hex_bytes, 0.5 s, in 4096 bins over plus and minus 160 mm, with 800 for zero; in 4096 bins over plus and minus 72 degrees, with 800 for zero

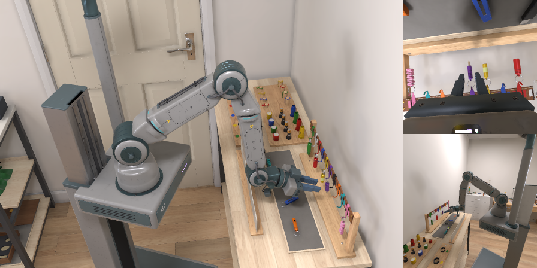R 316 1110 1074, 92 39 7, -6 -3 100, 25. Base. Camera 1218, -5 62 78, 100 7 0

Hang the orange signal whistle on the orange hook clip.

8E86786D3884A34B17C69800800800
